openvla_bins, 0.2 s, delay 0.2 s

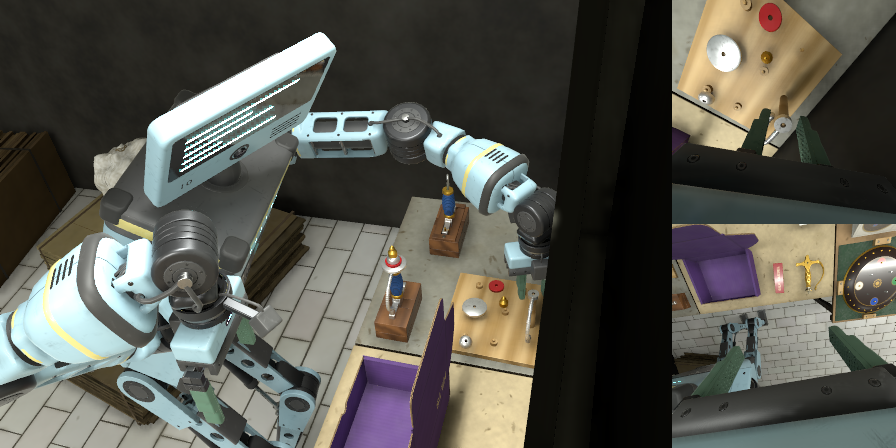R -131 186 883, 13 75 65, -23 66 -71, 110. L 393 133 1411, 13 74 66, 99 -12 -5, 35. Base. Camera 1187, -13 -75 -65

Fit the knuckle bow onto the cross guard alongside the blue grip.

128 128 128 128 128 128 255 128 128 128 128 128 128 30 128 128 128
